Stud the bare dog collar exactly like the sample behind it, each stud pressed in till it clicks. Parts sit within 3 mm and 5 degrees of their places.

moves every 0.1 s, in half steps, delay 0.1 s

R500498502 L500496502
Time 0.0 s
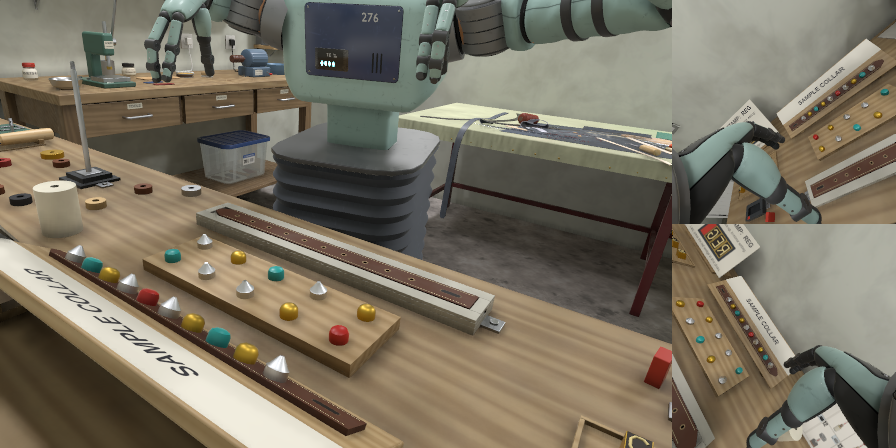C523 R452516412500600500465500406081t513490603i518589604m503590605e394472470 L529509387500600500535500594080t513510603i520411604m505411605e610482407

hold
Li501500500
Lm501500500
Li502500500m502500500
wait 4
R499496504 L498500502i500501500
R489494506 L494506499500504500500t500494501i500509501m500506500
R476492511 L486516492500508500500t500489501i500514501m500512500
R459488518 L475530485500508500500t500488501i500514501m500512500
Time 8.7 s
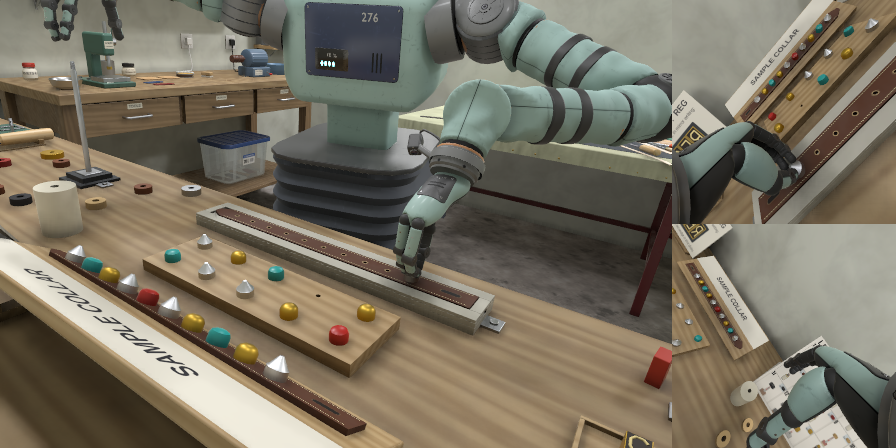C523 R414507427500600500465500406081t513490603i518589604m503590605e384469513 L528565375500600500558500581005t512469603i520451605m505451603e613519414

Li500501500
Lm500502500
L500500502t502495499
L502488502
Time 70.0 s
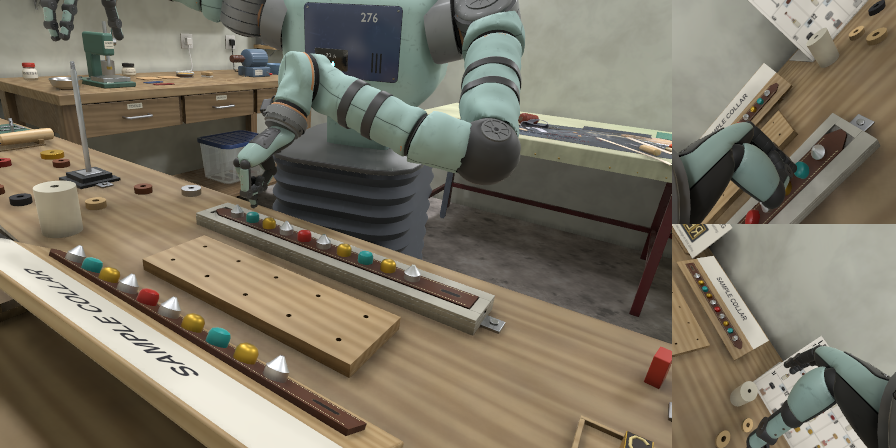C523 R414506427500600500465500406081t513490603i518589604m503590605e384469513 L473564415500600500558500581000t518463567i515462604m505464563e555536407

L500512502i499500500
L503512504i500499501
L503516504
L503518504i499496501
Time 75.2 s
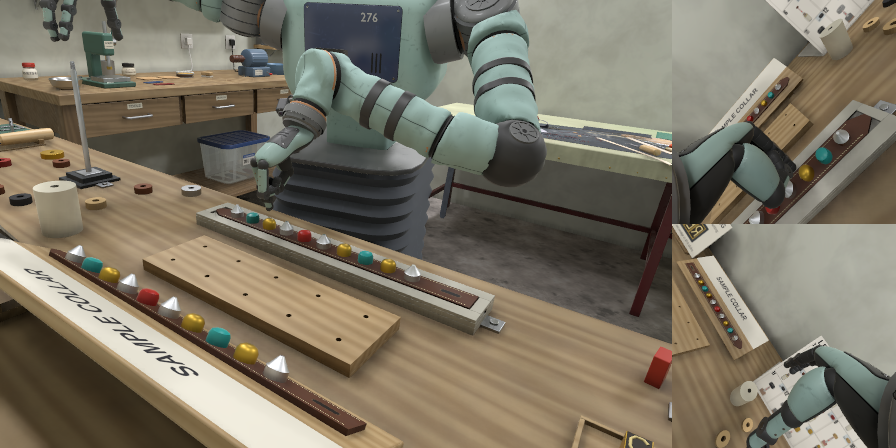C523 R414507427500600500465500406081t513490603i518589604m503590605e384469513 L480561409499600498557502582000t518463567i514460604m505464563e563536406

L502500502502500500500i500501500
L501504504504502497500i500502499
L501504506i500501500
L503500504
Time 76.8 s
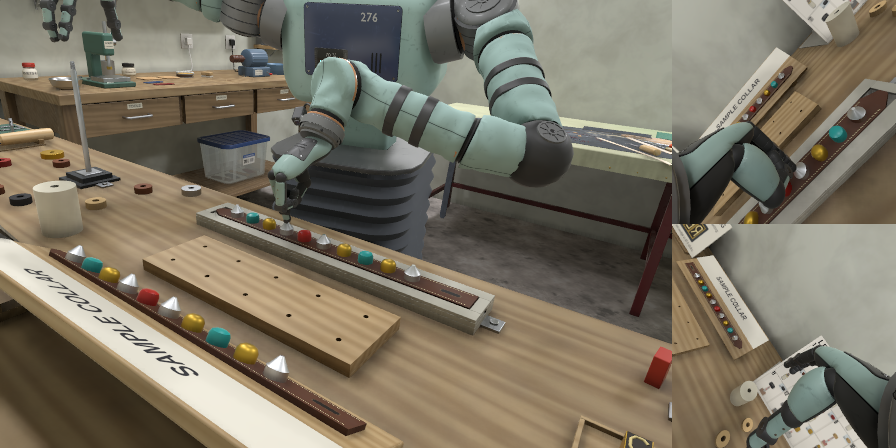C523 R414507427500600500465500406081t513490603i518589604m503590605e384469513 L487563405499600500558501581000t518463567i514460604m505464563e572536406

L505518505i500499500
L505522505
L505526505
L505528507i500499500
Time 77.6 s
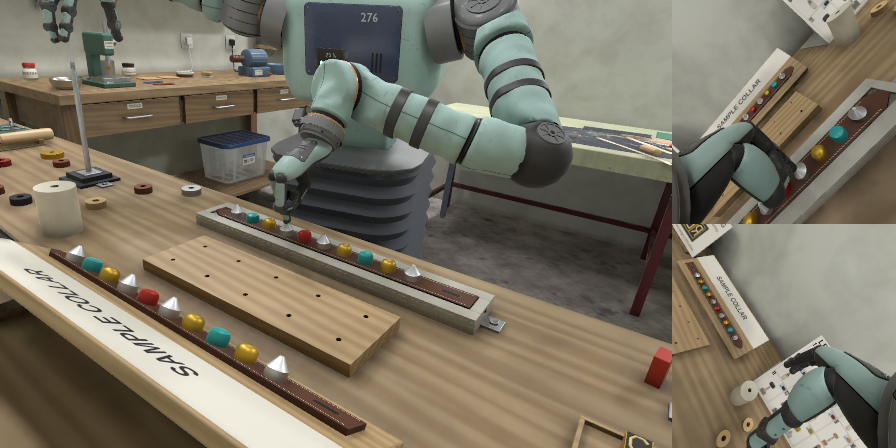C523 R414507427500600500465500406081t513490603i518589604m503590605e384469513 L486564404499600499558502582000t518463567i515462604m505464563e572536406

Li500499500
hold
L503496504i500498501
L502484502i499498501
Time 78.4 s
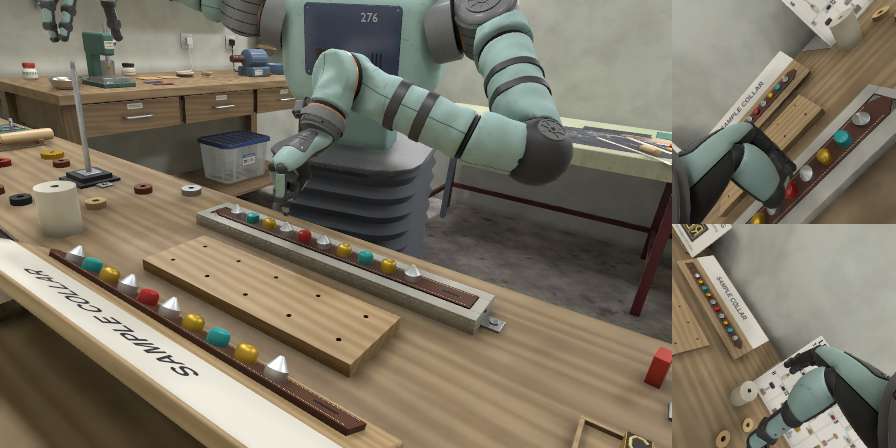C523 R414507427500600500465500406081t513490603i518589604m503590605e384469513 L487560404499600499558502581000t518463567i514460605m505464563e571535405

L502496502
hold
L503502504502500500500
L503508504
L503506504502500498500
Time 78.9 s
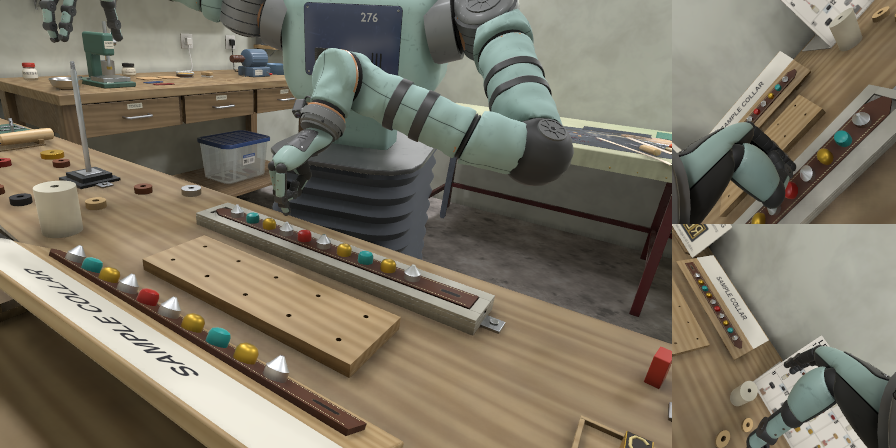C523 R414507427500600500465500406081t513490603i518589604m503590605e384469513 L487561405499600500558501581000t518463567i515459604m505464563e571535405

hold
hold
L515498493
L528498484
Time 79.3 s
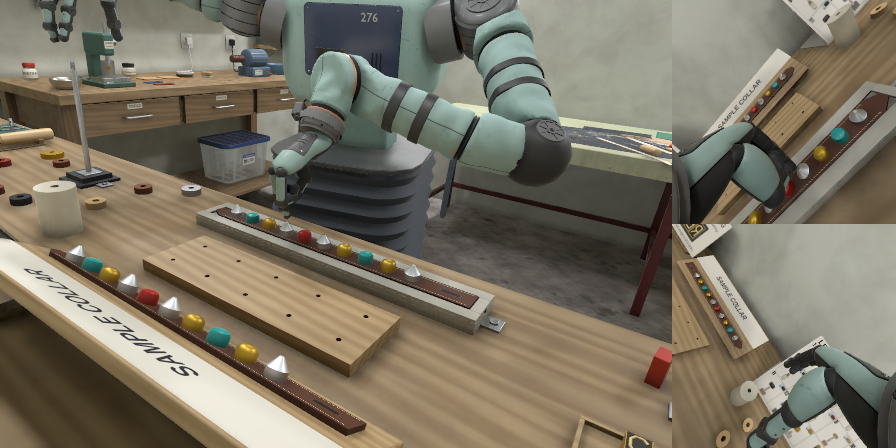C523 R414507427500600500465500406081t513490603i518589604m503590605e384469513 L487562405500600500558500581000t518463567i515459604m505464563e572535405

L535498481
L535500481
L522508488
L507514497
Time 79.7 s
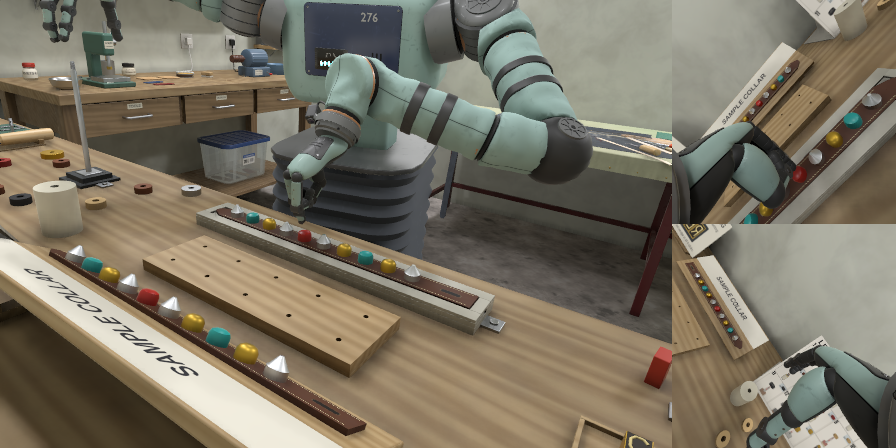C523 R414507427500600500465500406081t513490603i518589604m503590605e384469513 L494562400500600500558500581000t518463567i515459604m505464563e580534406

L502516502
L500512502
L503514504i499497501
L503516504
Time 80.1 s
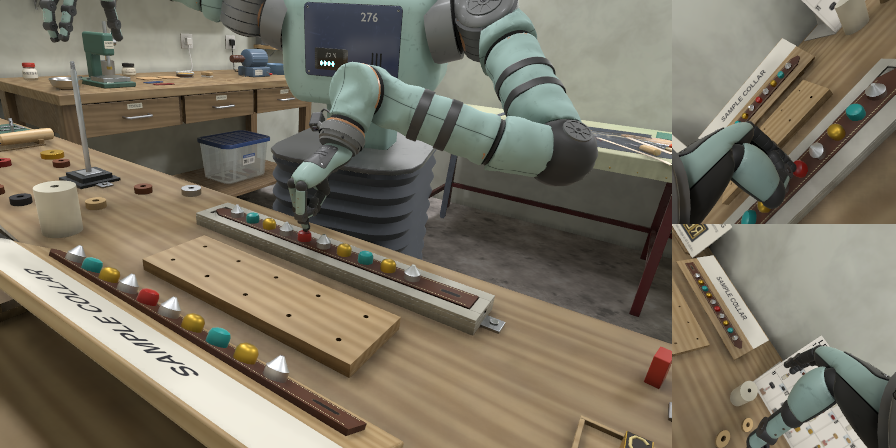C523 R414507427500600500465500406081t513490603i518589604m503590605e384469513 L494564400500600500558500582000t518463567i515461604m505464563e580535407

L503520506
L503524506
L503528507
L503532507i499497501
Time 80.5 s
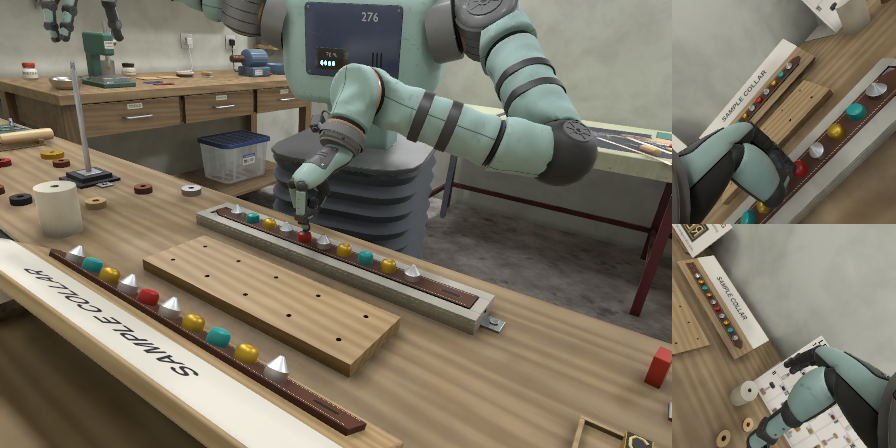C523 R414507427500600500465500406081t513490603i518589604m503590605e384469513 L494565400499600499558502582000t518463567i515461604m505464563e580535407

hold
L506532509i499496502
Li499495502
Li499496501
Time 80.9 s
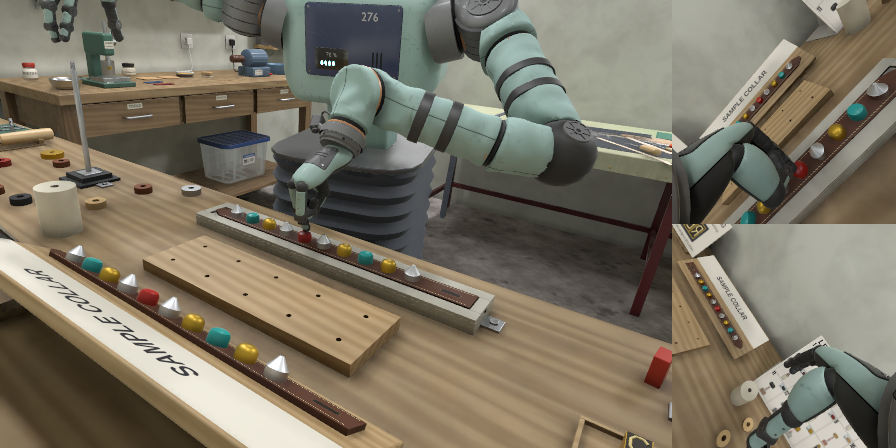C523 R414507427500600500465500406081t513490603i518589604m503590605e384469513 L494565400499600499558502582000t518463567i515462604m505464563e581536407

R502498500 L502498500500500500500i499497501
hold
hold
Li500498501
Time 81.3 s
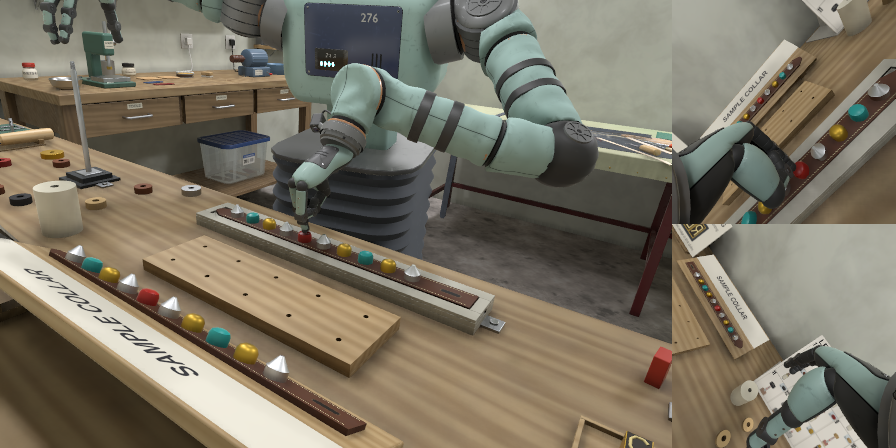C523 R414507427500600500465500406081t513490603i518589604m503590605e384469513 L494564399498600499558502582000t518463567i514460604m505464563e581536407

L503500504i500499500
L502494502
R502498500 L500478502i500501500
L500472502
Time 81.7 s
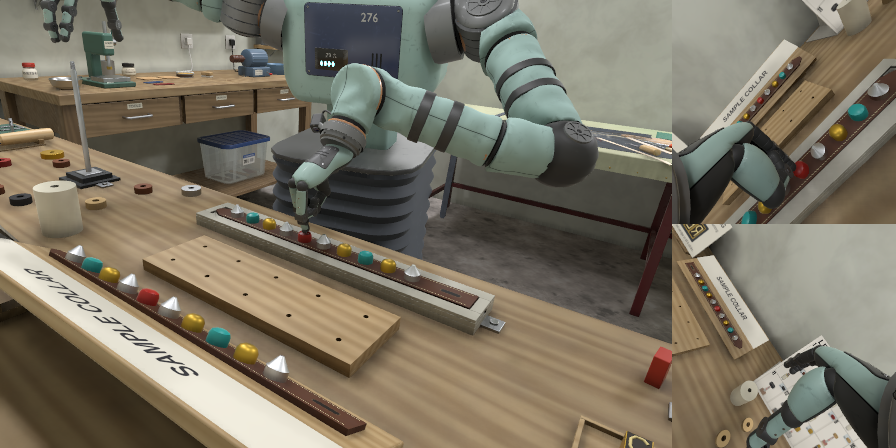C523 R414507427500600500465500406081t513490603i518589604m503590605e384469513 L494564399499600499558502582000t518463567i515459604m505464563e580535406

L500482502
hold
hold
hold
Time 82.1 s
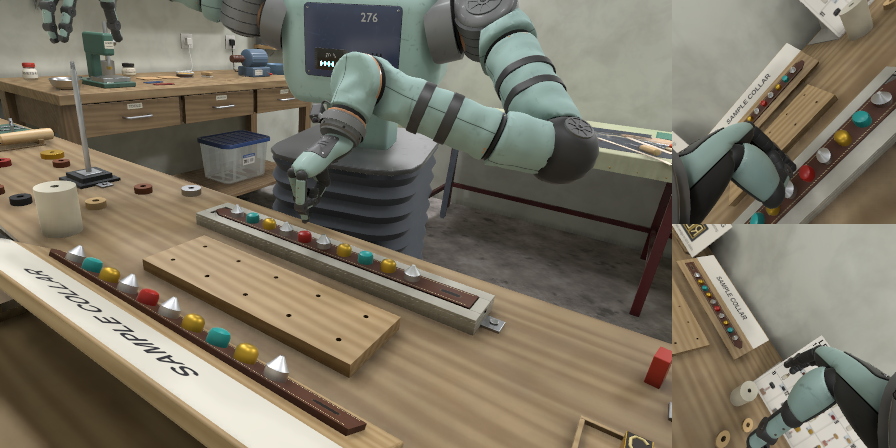C523 R414507427500600500465500406081t513490603i518589604m503590605e384469513 L494561399499600499558502582000t518463567i514460605m505464563e580534406

hold
hold
L502500502
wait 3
L503500504502500500500
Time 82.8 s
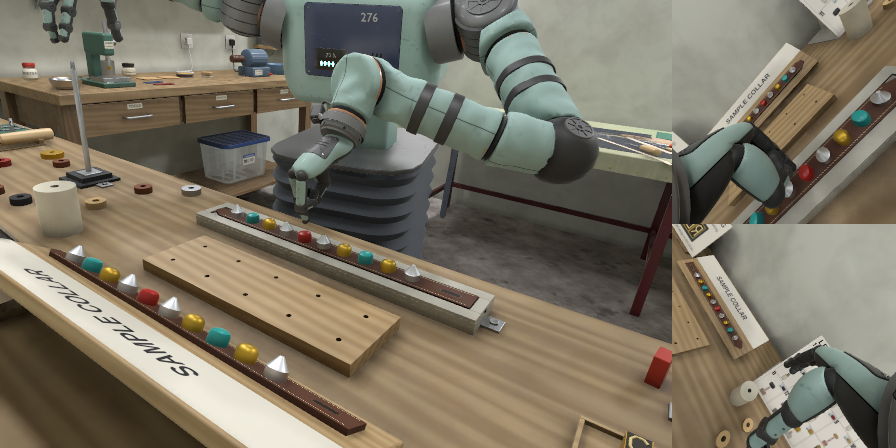C523 R414507427500600500465500406081t513490603i518589604m503590605e384469513 L494561399499600499558502582000t518463567i514460605m505464563e580534406

L503504506502500498500
L503502504502502498500
hold
hold
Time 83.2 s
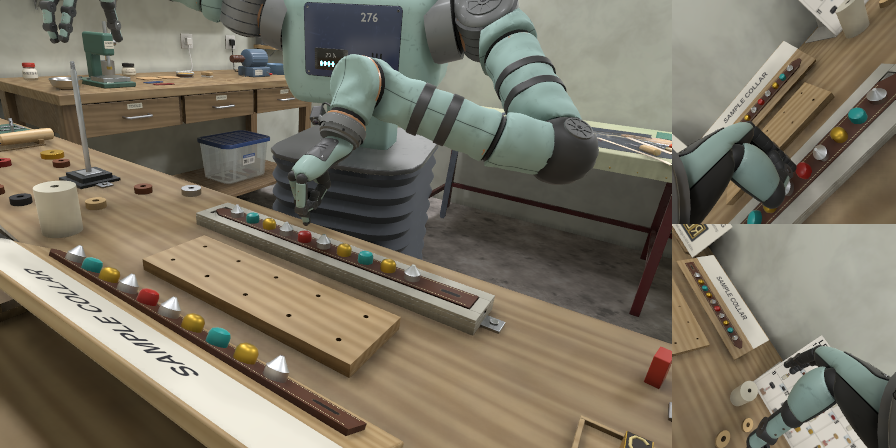C523 R414507427500600500465500406081t513490603i518589604m503590605e384469513 L494562400500600500558500581000t518463567i514460605m505464563e580534406

L513498493
L526498485
L533498481
L533498479
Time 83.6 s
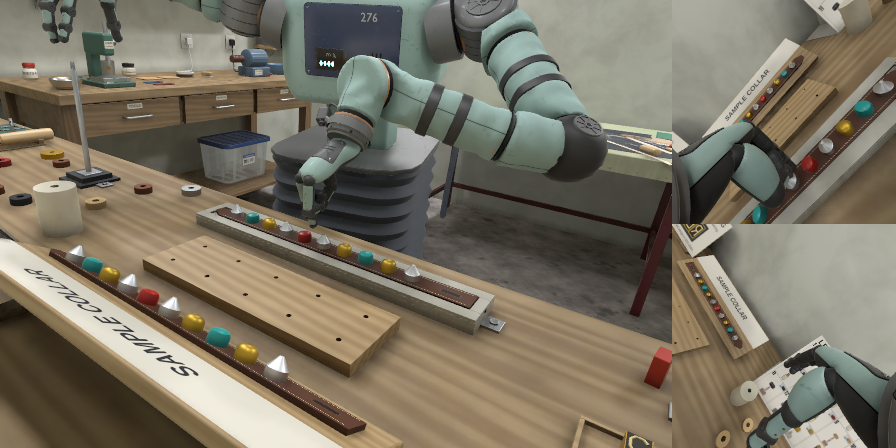C523 R414507427500600500465500406081t513490603i518589604m503590605e384469513 L498562397500600500559500581000t518463567i514460605m505464563e585533406

L522502488
L507504497
L500508500
L500510502
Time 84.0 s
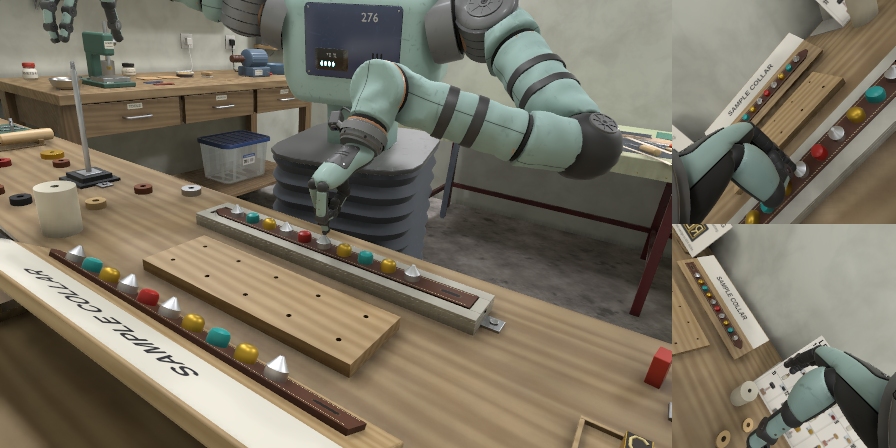C523 R414507427500600500465500406081t513490603i518589604m503590605e384469513 L501563395500600500558500581000t518463567i515461604m505464563e588532407

L503512504
L503516504i500498501
L503520504
L505524505i499496501
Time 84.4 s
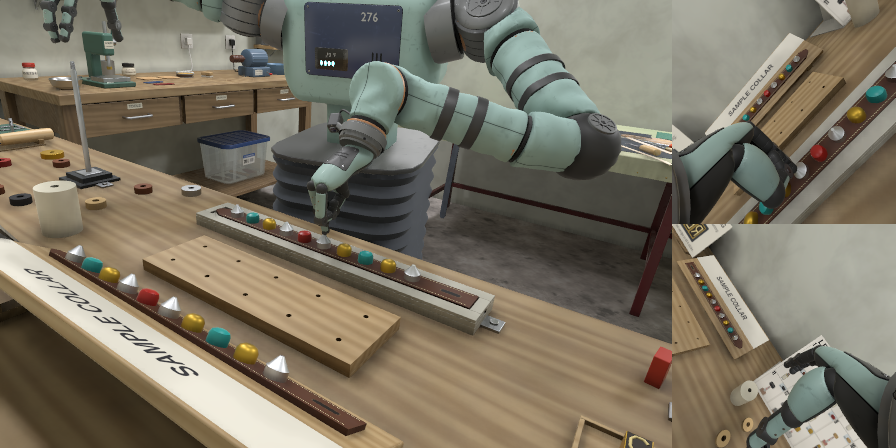C523 R414507427500600500465500406081t513490603i518589604m503590605e384469513 L501563395499600499558501581000t518463567i515462604m505464563e588533407

L503528507
L503530507
L503532507
hold
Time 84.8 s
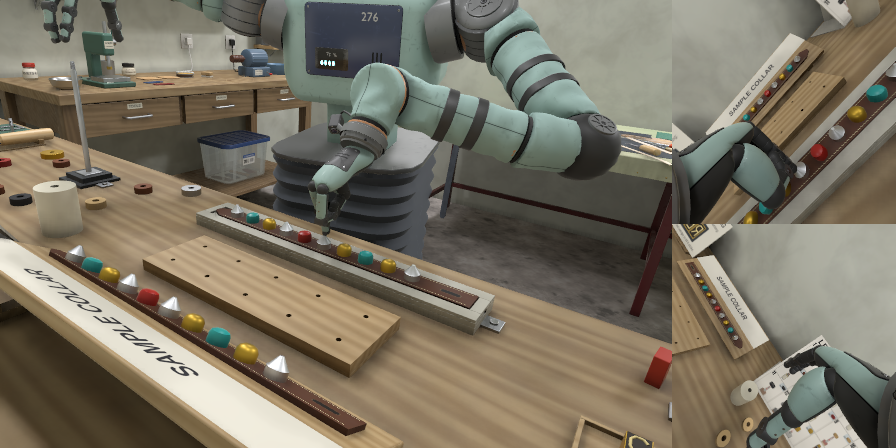C523 R414507427500600500465500406081t513490603i518589604m503590605e384469513 L501563395499600499558502581000t518463568i515463603m505464563e588533408

L503532507504500497500i499495502
hold
L503528507
L503508506i499494502
L506490501i499494502
L527488482i499494502
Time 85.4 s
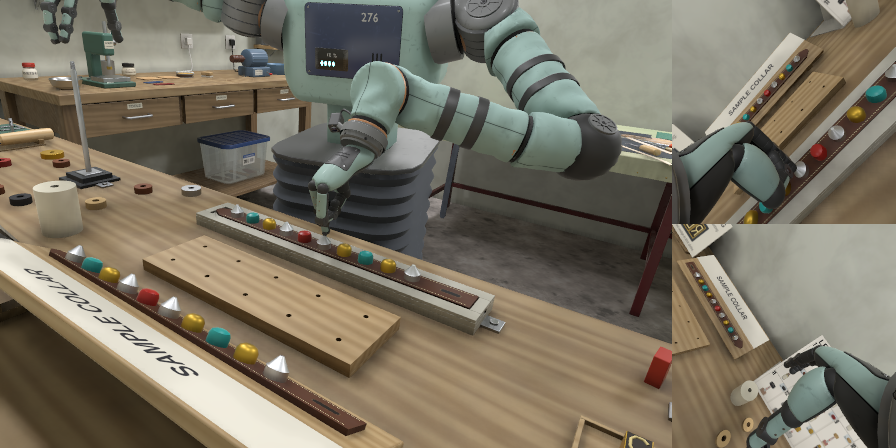C523 R414508427500600500465500406081t513490603i518589604m503590605e384470513 L501563395500600500558500581000t518463567i514459605m505464563e588533407

L547490468i500497501
L537502481i500502499
L515510495i500504499
L502514502i500503499
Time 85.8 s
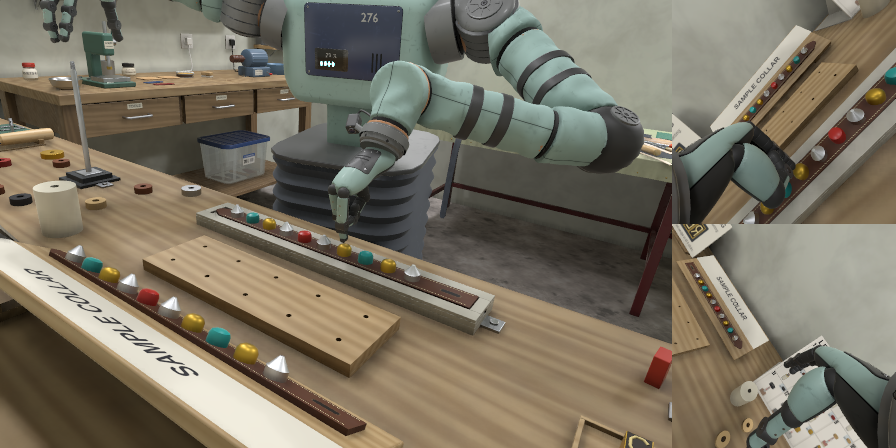C523 R414507427500600500465500406081t513490603i518589604m503590605e384469513 L508563390500600500558500581000t518463567i514458605m505464563e596530409

L500514500
L500514502
L503516504i500500501
L503520506
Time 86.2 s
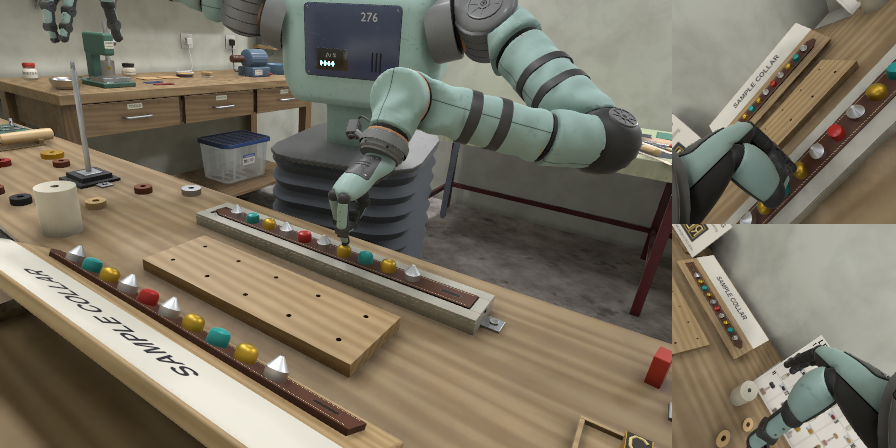C523 R414507427500600500465500406081t513490603i518589604m503590605e384469513 L507564390499600499558501581000t518463567i515461604m505464563e596531409

L503524507i500498501
L503528507i500498501
L503532507
hold
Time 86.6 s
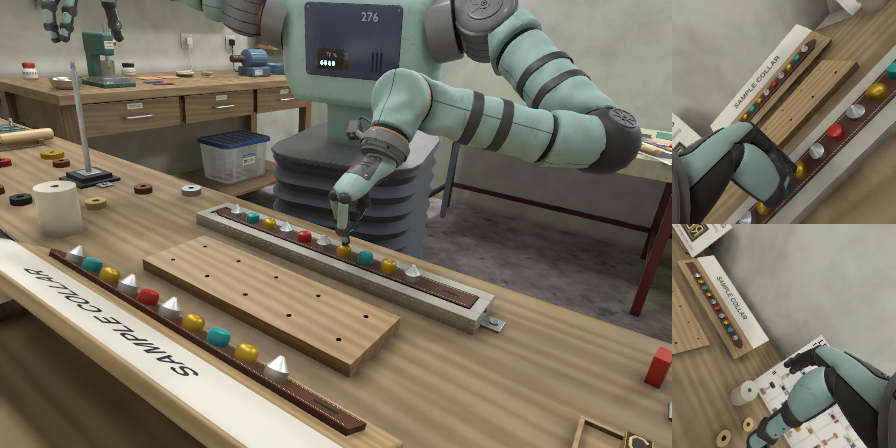C523 R414507427500600500465500406081t513490603i518589604m503590605e384469513 L507564390499600498558502581000t518463567i515462604m505464563e596531410

hold
L503506506i499497501
L506482501
L527478482i500498501
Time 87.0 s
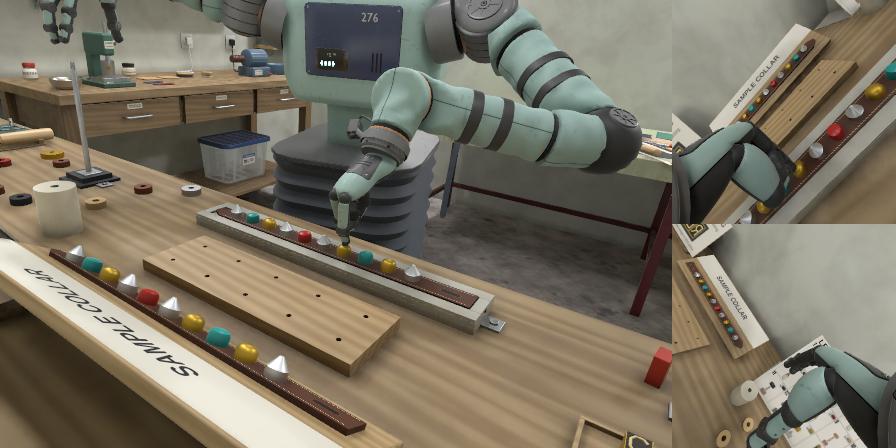C523 R414508426500600500465500406081t513490603i518589604m503590605e384470513 L508563390500600500558500581000t518463567i514459605m505464563e596530409

L547486470i500499500
L537502481i500501500
L515512495
L502516500
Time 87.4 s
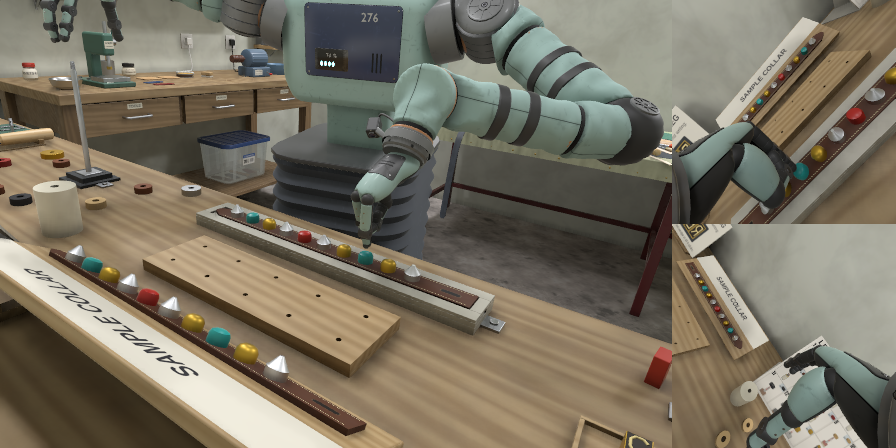C523 R414507427500600500465500406081t513490603i518589604m503590605e384469513 L515563385500600500558500581000t518463567i514460604m505464563e602527411

L500514500
L500514502
L503516504
L503520506
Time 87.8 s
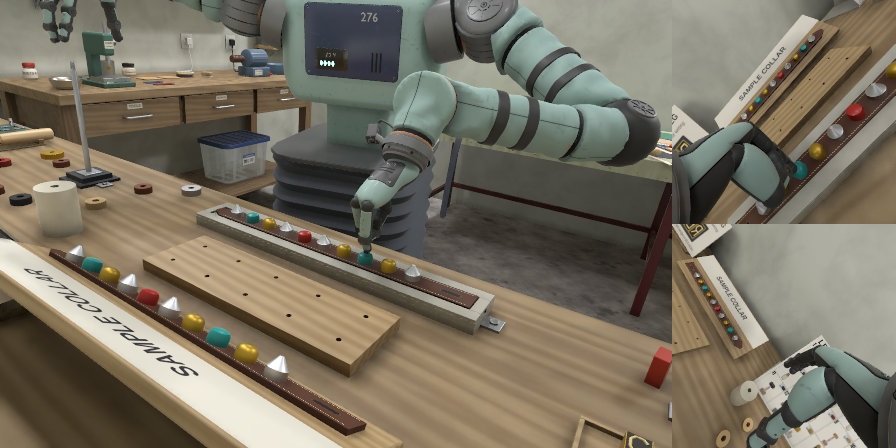C523 R414507427500600500465500406081t513490603i518589604m503590605e384469513 L514565385499600499558501581000t518463567i515462604m505464563e603528411

L503524506i499497501
L503528506i499496501
L503532507i499495502
Li499495502
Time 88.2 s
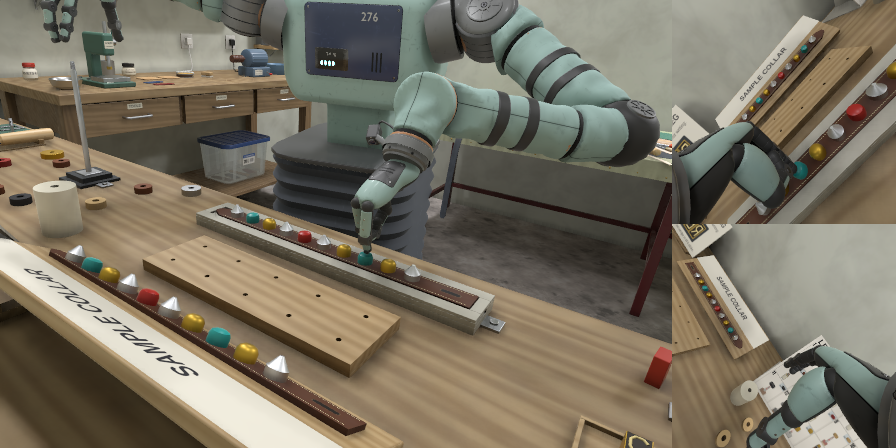C523 R414507427500600500465500406081t513490603i518589604m503590605e384469513 L514565385499600499558502581000t518463567i515463603m505464563e603529412

Li499496502
Li499495502
Li499493502
L503528507
L503504506
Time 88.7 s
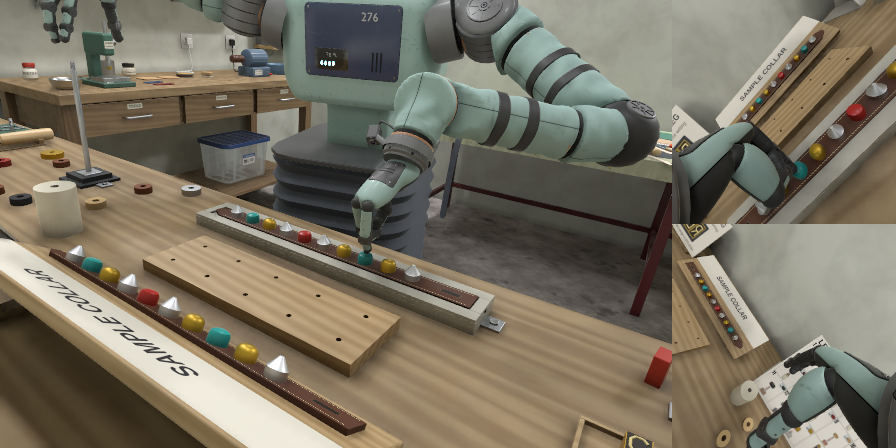C523 R414507427500600500465500406081t513490603i518589604m503590605e384469513 L514565385499600499558502581000t518463567i515463604m505464563e603529412

L506480499i498490503
L527476481i499493502
L547486470i500499500
L537500483i501504499
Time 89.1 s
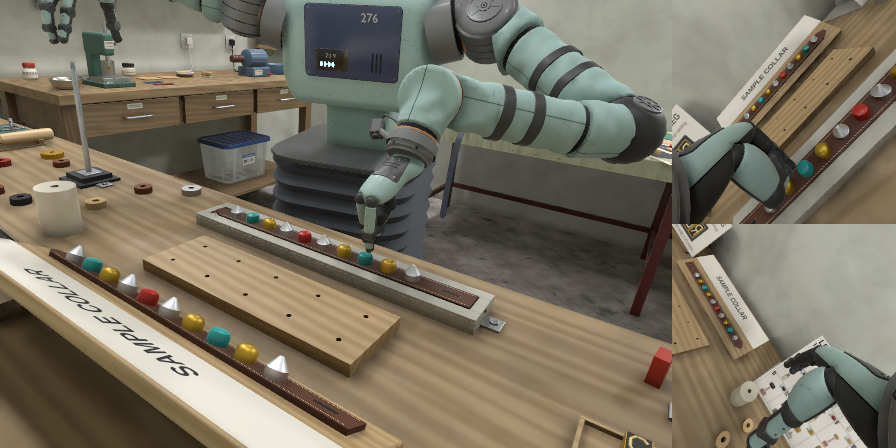C523 R414507426500600500465500406081t513490603i518589604m503590605e384469513 L518562382500600500558500581000t518463567i514455606m505464563e607524412

L515510495
L502516500
L498514500
L501514504
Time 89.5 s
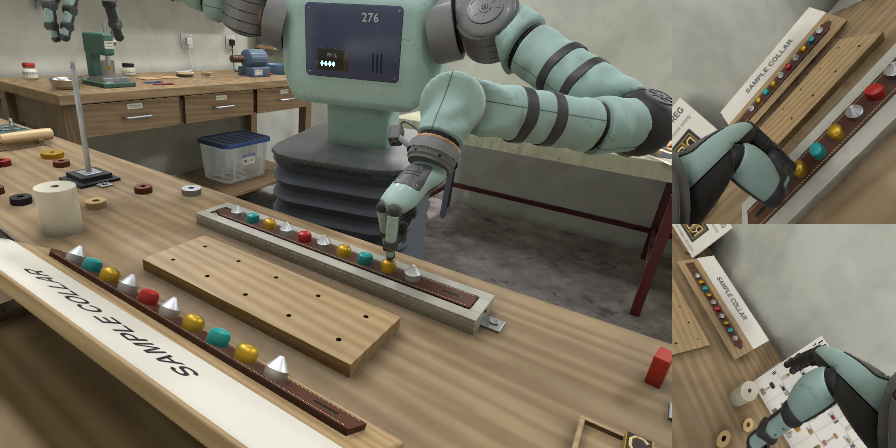C523 R414507427500600500465500406081t513490603i518589604m503590605e384469513 L521564380500600500558500581000t518463567i515460605m505464563e608525413

L503518506
L503522506
L503524506i499499500
L503528506
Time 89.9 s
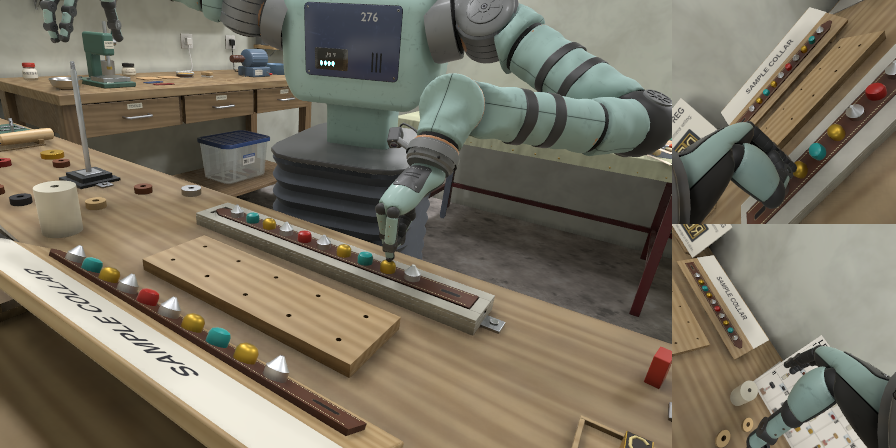C523 R414507427500600500465500406081t513490603i518589604m503590605e384469513 L521564380499600499558501581000t518463567i515461604m505464563e609525414

L503532506
L503534507i499498501
hold
hold
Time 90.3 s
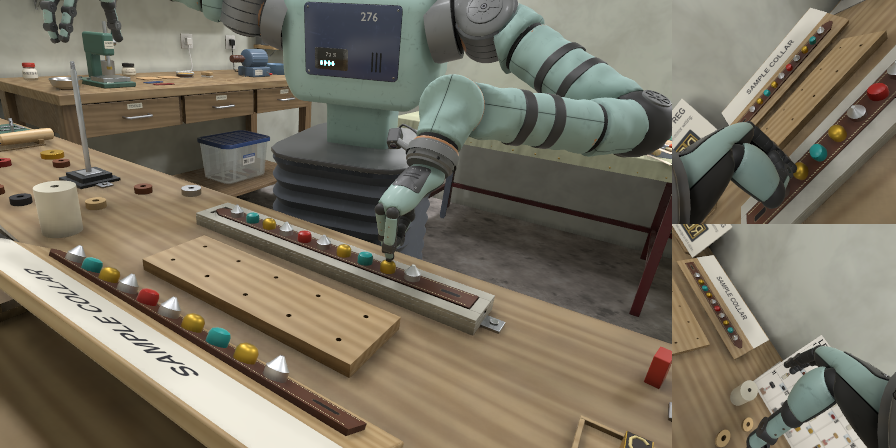C523 R414507427500600500465500406081t513490603i518589604m503590605e384469513 L521564380499600498558502581000t518463567i515462604m505464563e609525414

L503506507
L507482503i499496501
L527480482
L547486468i500499500
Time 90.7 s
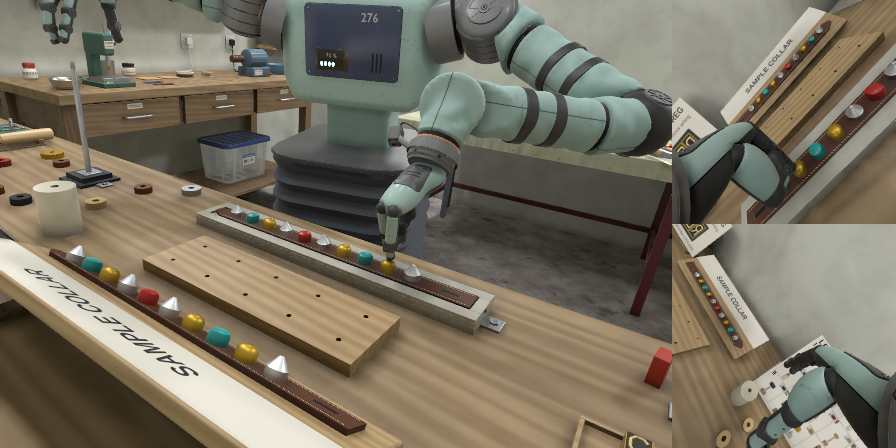C523 R414507426500600500465500406081t513490603i518589604m503590605e384469513 L522563379500600500558500581000t518463567i514459605m505464563e611522414

L537496479i500502500
L515504495i500503499
L502508502
L498510500i500501500
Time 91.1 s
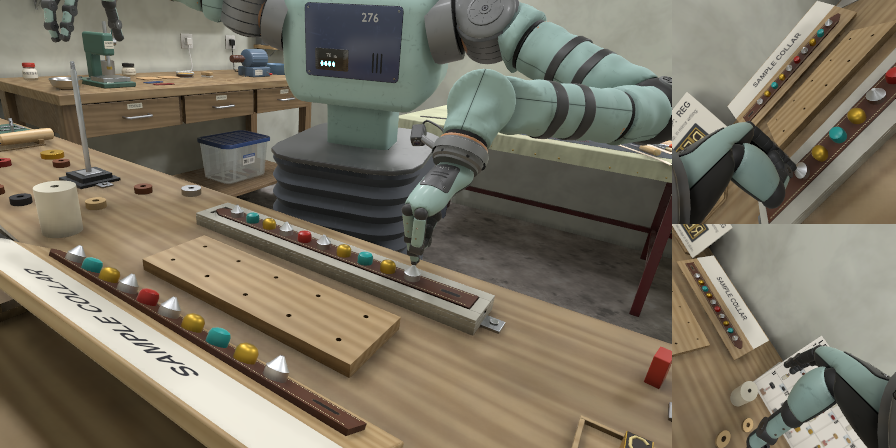C523 R414507427500600500465500406081t513490603i518589604m503590605e384469513 L528563375500600500558500581000t518463567i515460604m505464563e614520415

L500514502i500501500
L503516506
L503520506i499496501
L503524506
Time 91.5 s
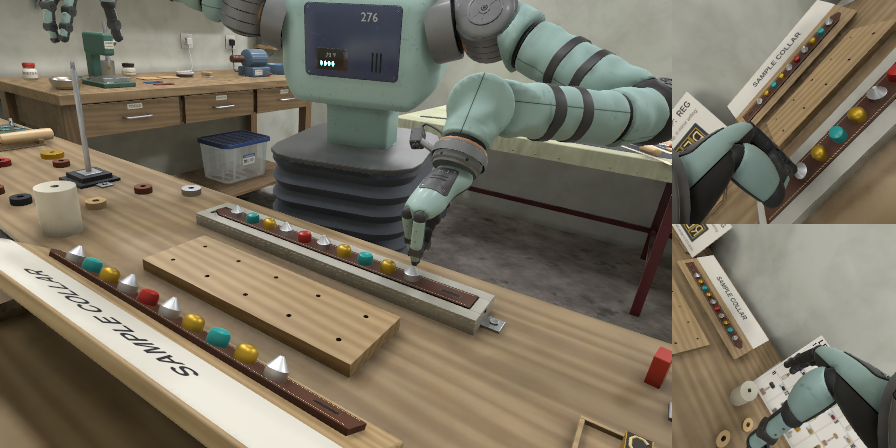C523 R414507427500600500465500406081t513490603i518589604m503590605e384469513 L528563375499600499558501581000t518463567i515463603m505464563e614521416

L503528506i499494502
L503530506i499493502
L503532506
hold
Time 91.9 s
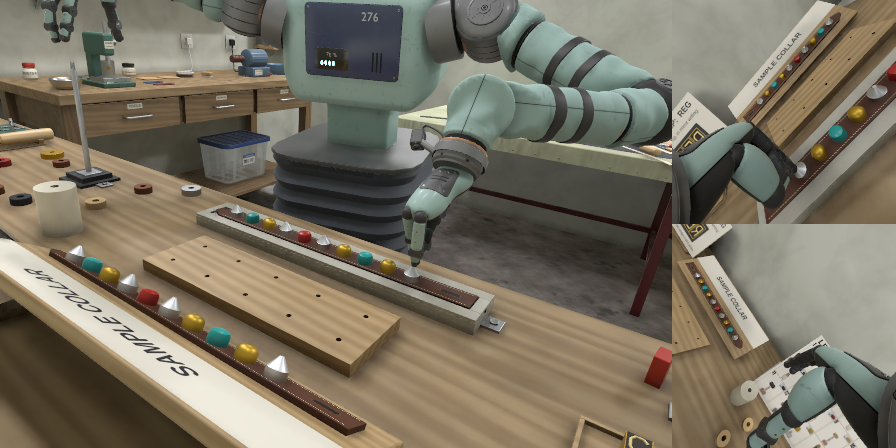C523 R414507427500600500465500406081t513490603i518589604m503590605e384469513 L528563375499600499558502581000t518463568i515463603m505464563e614521416

Li499492503
hold
L503528506i499491503
L503506506
L502482502i499493502
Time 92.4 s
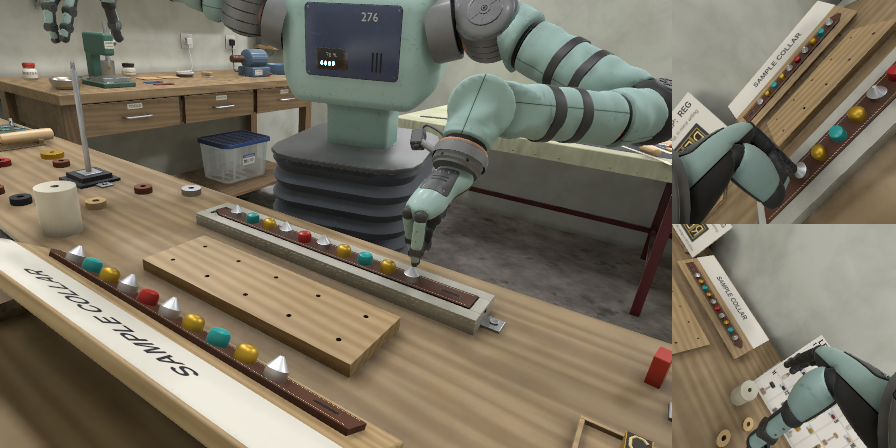C523 R414507427500600500465500406081t513490603i518589604m503590605e384469513 L528563375499600500558501581000t518463567i515460604m505464563e614521416

L505460495i499494502
L517448491i499500500
L537460481i500503499
L555476467i501504499
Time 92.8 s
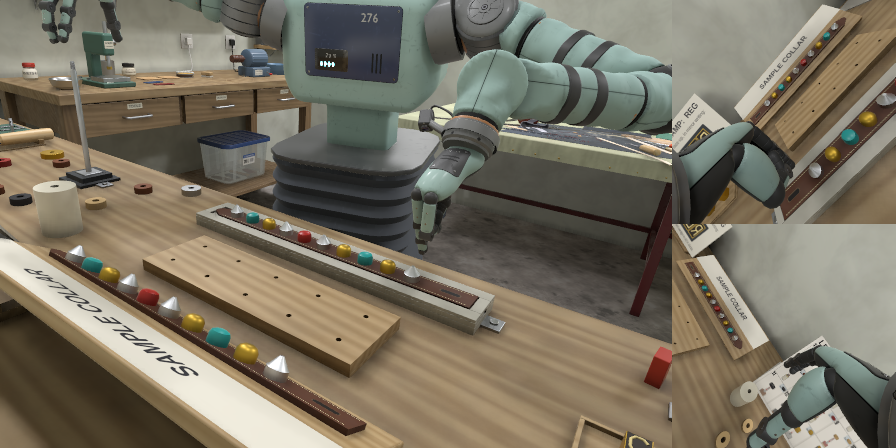C523 R414507427500600500465500406081t513490603i518589604m503590605e384469513 L532555372500600500558500581000t518463567i514457606m505464563e617514415

L556488463
L547494468
L532498477i500501500
L520498488
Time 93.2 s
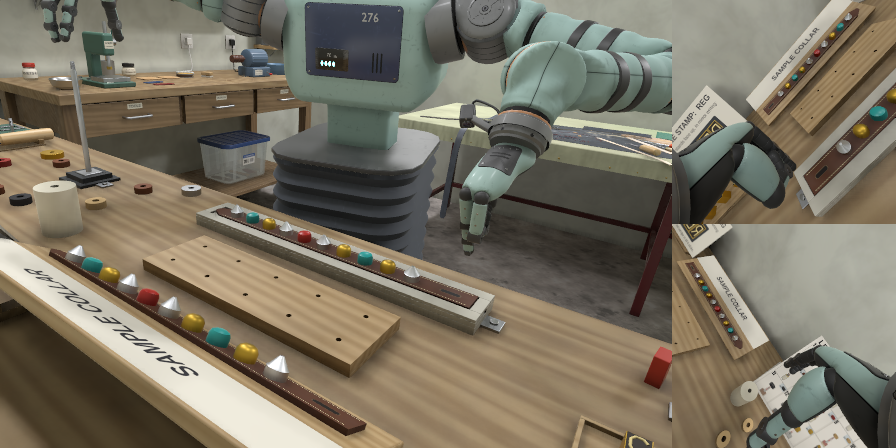C523 R414507427500600500465500406081t513490603i518589604m503590605e384469513 L542554365500600500558500581000t518463567i515459605m505464563e622509419

L509496496
hold
hold
hold
hold
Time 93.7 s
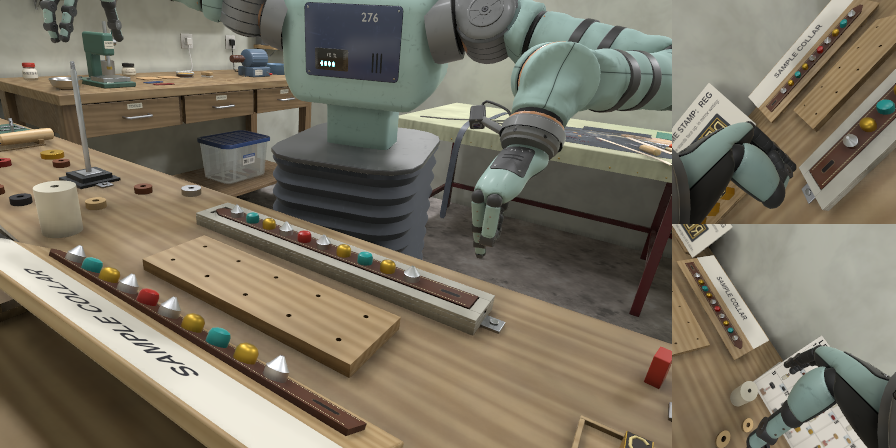C523 R414507427500600500465500406081t513490603i518589604m503590605e384469513 L543554364500600500558500581000t518463567i515460605m505464563e622508419

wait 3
L504490509
L510480518
L520466529
L528452539
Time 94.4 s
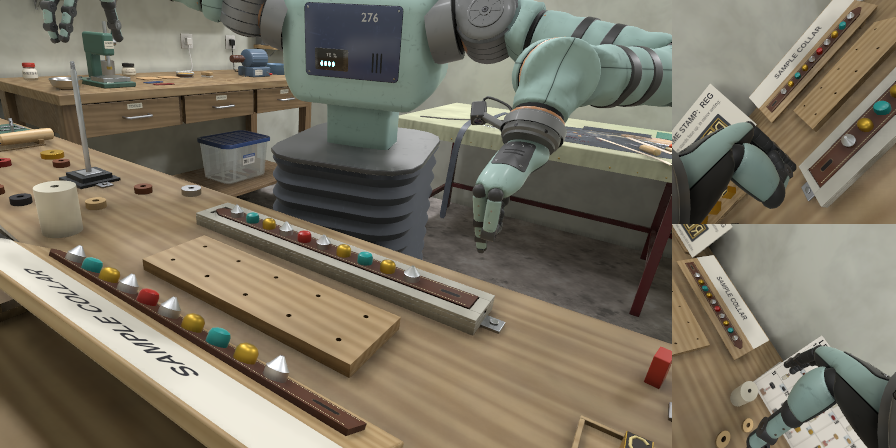C523 R414507427500600500465500406081t513490603i518589604m503590605e384469513 L545551367500600500558500581000t518463567i515460605m505464563e625504421

L534440548
L539434554
L537438552
L529446545
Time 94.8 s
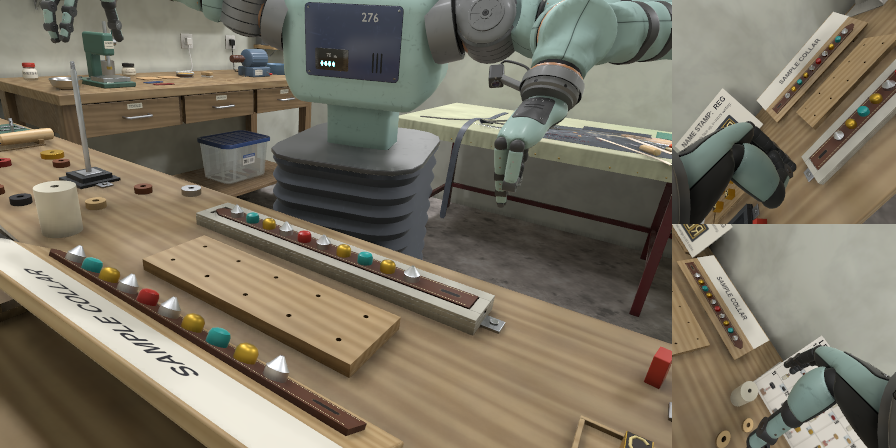C523 R414507427500600500465500406081t513490603i518589604m503590605e384469513 L553538377500600499558501581000t518463567i515460605m505464563e632482432

L520460531
L514476518
L506488509
hold
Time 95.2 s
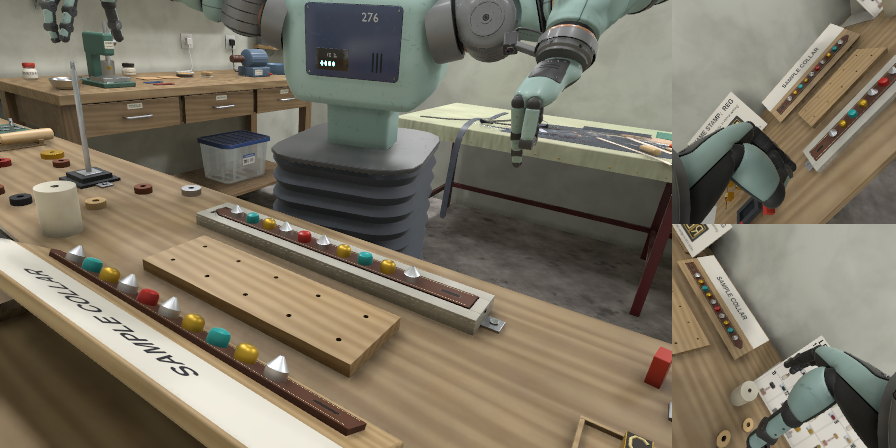C523 R414507427500600500465500406081t513490603i518589604m503590605e384469513 L556531383500600500558500581000t518463567i515460605m505464563e630466439

L503498504
hold
hold
hold
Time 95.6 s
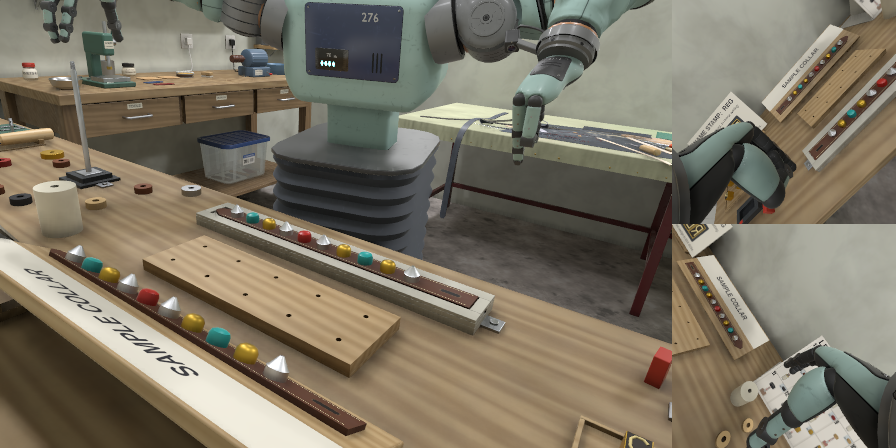C523 R414507427500600500465500406081t513490603i518589604m503590605e384469513 L556531383500600500558500581000t518463567i515460605m505464563e630465439

hold
Lt499500502i500498501
Lt499502515i499486503m500499509
L502496502t497516532i500469503m499492526
Lt496536534i502462501m498468539
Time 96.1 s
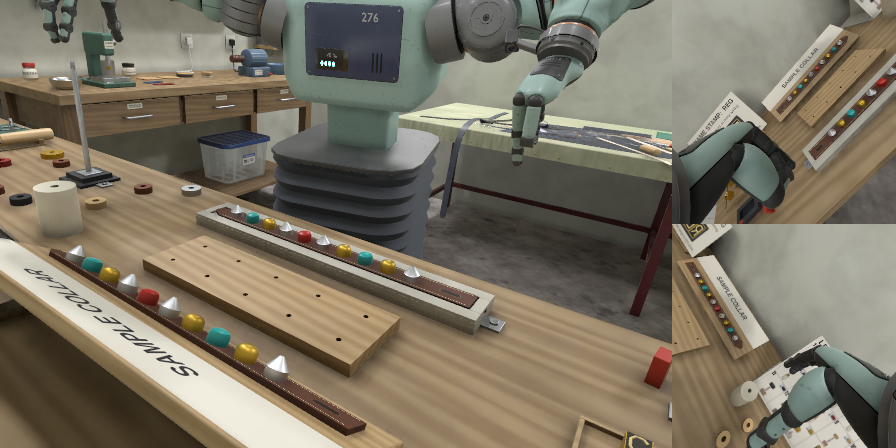C523 R414507427500600500465500406081t513490603i518589604m503590605e384469513 L556531383500600500558500581000t517465583i514448608m505463574e630465439

Lt496544521i504464497m499450532
Lt498531507i503477496m500461516
Lt499518498i502488497m500476502
Lm500489499
